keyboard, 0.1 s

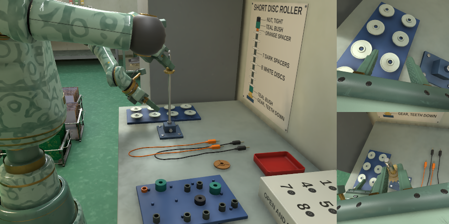R 1 231 1035, 59 69 42, 58 -1 -81, 21. L -65 437 1170, 67 69 27, 38 -1 -92, 63. Base. Camera 501, 0 37 93, 100 0 0

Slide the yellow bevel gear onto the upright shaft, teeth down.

R> f19 x5
